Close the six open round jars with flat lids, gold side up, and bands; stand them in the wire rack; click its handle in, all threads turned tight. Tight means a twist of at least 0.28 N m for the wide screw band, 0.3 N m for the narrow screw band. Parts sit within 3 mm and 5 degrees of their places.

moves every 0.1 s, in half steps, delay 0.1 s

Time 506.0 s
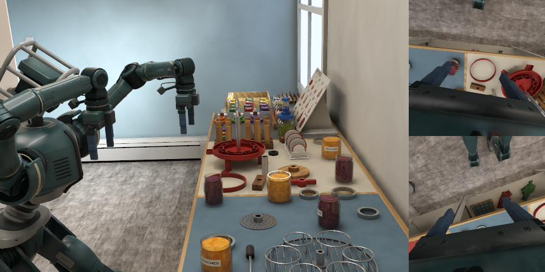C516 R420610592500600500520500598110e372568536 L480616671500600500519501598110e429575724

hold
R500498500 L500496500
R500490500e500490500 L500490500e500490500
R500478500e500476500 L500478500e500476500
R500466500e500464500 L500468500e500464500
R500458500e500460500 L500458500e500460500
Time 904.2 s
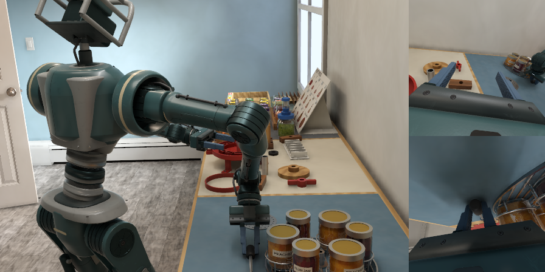C516 R522673548496579439600500493023e522576529 L516633676590509458458500409092e395609712

R497438501507512498500
R495418502516530497500
R494406506528552493500
R495402509536568487500
R497400509538574484500
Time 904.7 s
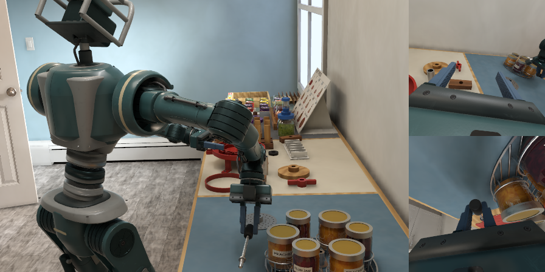C516 R522656549486586451596499472023e508570514 L516633676590509458458500409092e395609712

R502402511535576479500e388512439
R507404511533576473500e393524454
R513410507528576470500e409528470
R521416501523576466500e421522478
R533426497518576462500e437520486
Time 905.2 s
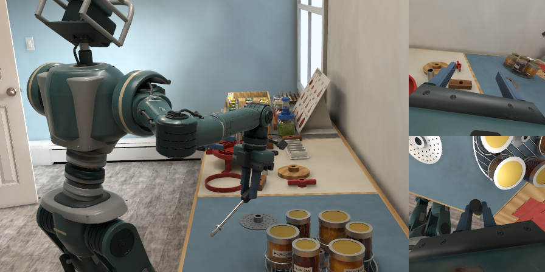C516 R523630551488599491556499417023e480574500 L516633676590509458458500409092e395609712

R541434491512576460500e456518493
R548444485506576460500e475512498
R554452479500576458500e495504502
R562462475494576458500e516494503
R568470471489576460500e537486504
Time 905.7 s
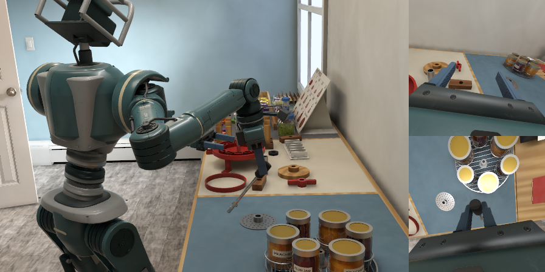C516 R534613548524597497489499401023e469577498 L516633676590509458458500409092e395608712

R571478466482576462500e557478507
R573482460477576464500e579462517
R572488458472576467500e590432528
R570492459468576472500e607424546
R559506464468568478500e605440556
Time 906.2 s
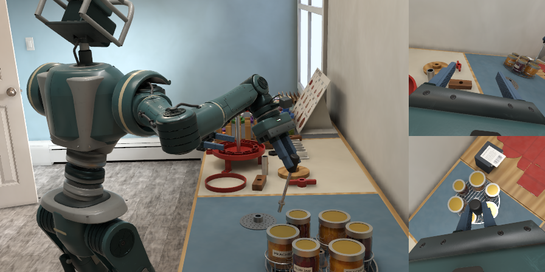C516 R553607538541581457428500431023e486568502 L516633676590509458458500409092e395609712

R546526472474556484500e589470555
R530546481482538491500e565492544
R515556488489520494500
R504556495
R500550500
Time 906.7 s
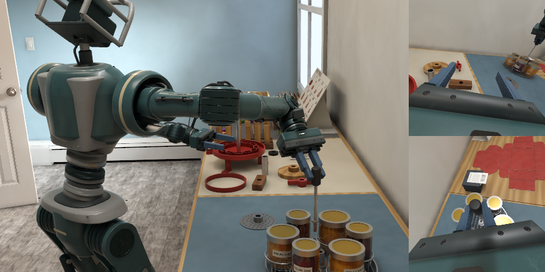C516 R564615532525564427405500468023e506561514 L516633676590509458458500409092e395609712

R500540500
R500528500
R500514500
hold
hold
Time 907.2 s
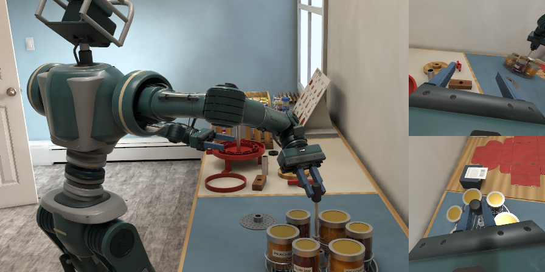C516 R564625531525564427405501468023e509562516 L516633676590509458458500409092e395609712

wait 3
R503502503
R507506505499500502500
R513510507497500501500
R516512508497500501500
R513514507
R505514504
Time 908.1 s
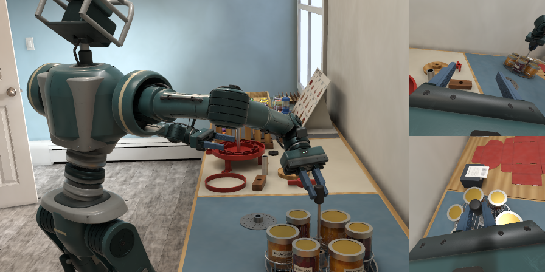C516 R566626533524563427405499468023e511564518 L516633676590509458458500409092e395609712

R500514500
R500512500
R499508502
R499506502
hold
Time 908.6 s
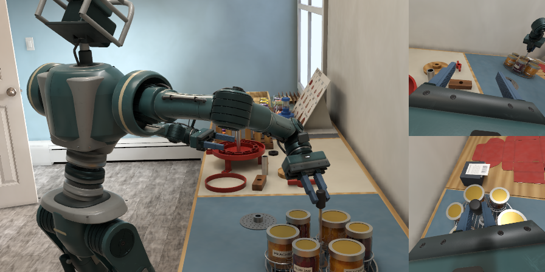C516 R567630533524563426405499468023e513565519 L516633676590509458458500409092e395609712

hold
hold
R500504500
R500510500
R500516500
R501522498
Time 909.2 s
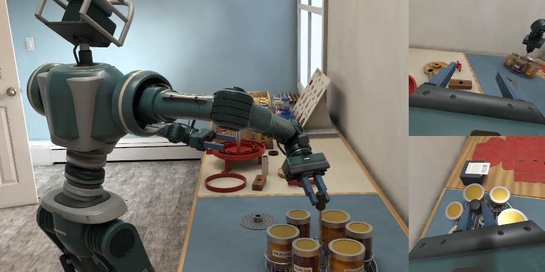C516 R567631533524563427405499468023e513565519 L516633676590509458458500409092e395609712

R501522498
R500518500
R499514502
R500514500
R500520500
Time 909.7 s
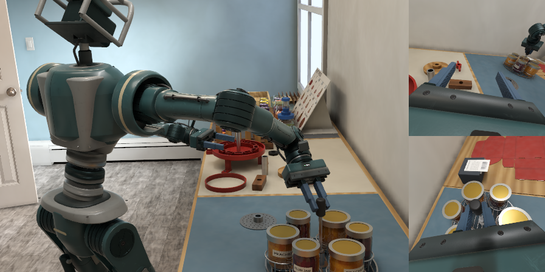C516 R567635533524563426405500468023e514566520 L516633676590509458458500409092e395609712

R501522498
R501524498
R499524502
hold
hold
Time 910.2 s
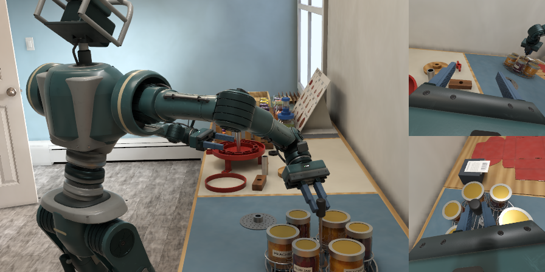C516 R567636533525562425405500469023e515566521 L516633676590509458458500409092e395609712

R499522502
R499518502
R499512502
R499506502
R499502502
R499498502
R499496502
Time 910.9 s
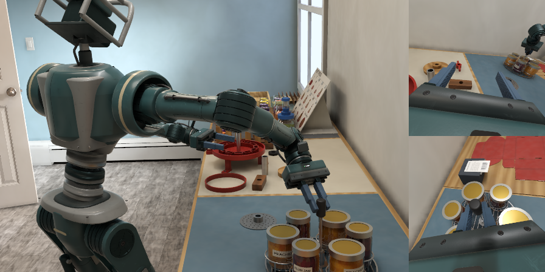C516 R567636533525562426405500468023e515566520 L516633676590509458458500409092e395609712

R499494502
hold
hold
R499498502500500500500
hold
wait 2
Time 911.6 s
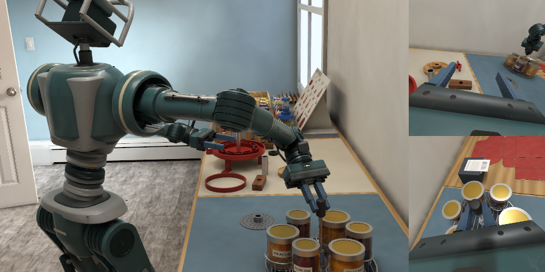C516 R567636533524563426405500468023e514566520 L516633676590509458458500409092e395608712

R500500500
hold
hold
hold
R500500500500500500527
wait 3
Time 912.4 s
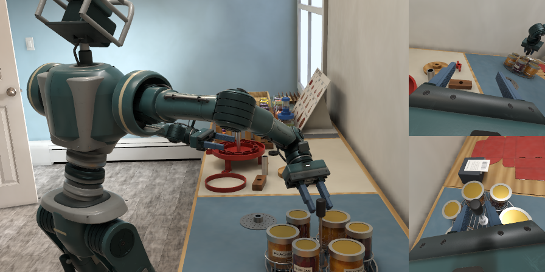C516 R567635533524563426405500468041e514566520 L516633676590509458458500409092e395609712

hold
hold
R499498504
R495486515
R492470529
R487448544
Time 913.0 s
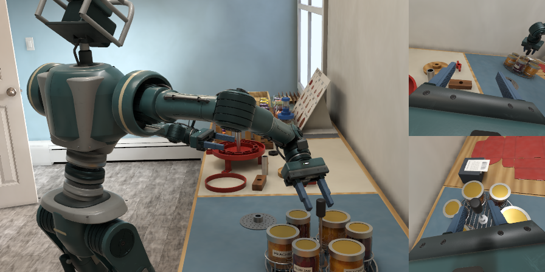C516 R566634535524563427405500468050e514566520 L516633676590509458458500409092e395609712

R483438549499500502500
R487446536
R493460519
R496468511
R496468511
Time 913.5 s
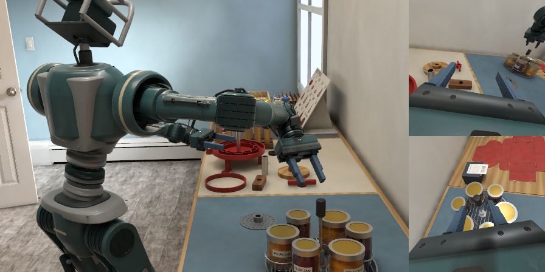C516 R564620544524563426405499468050e515566521 L516633676590509458458500409092e395609712

R496466511e499486502
R496466511e504474508
R496462511e503460510
R495458513e502456511
R495458515e502456513
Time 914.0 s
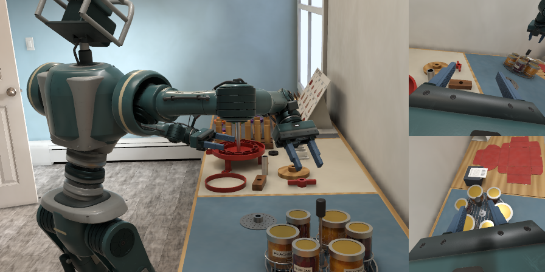C516 R563611547524563426405499468050e516561522 L516633676590509458458500409092e395608712

R495462513e499458510
R499470510e499466510
R500482506e500482506
hold
hold
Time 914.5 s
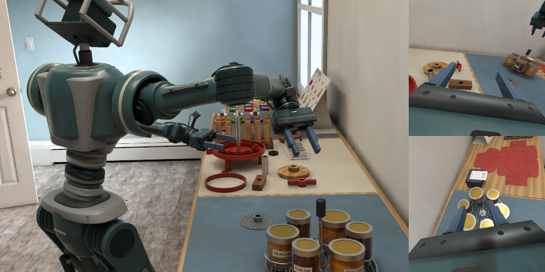C516 R562603550524563426405499468050e516552525 L516633676590509458458500409092e395609712

hold
R500500500
hold
hold
hold
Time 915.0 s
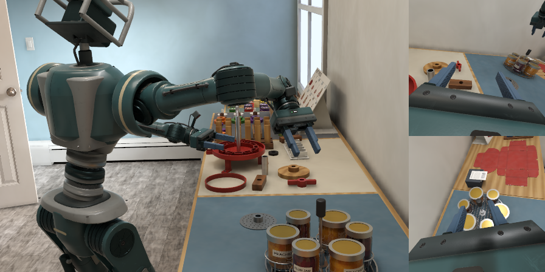C516 R562603550524563426405499468050e516552525 L516633676590509458458500409092e395609712

hold
hold
hold
hold
hold
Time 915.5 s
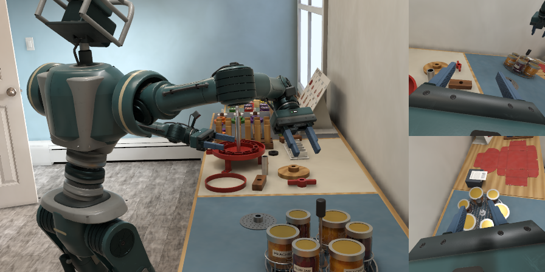C516 R562603550524563426405499468050e516552525 L516633676590509458458500409092e395609712

done
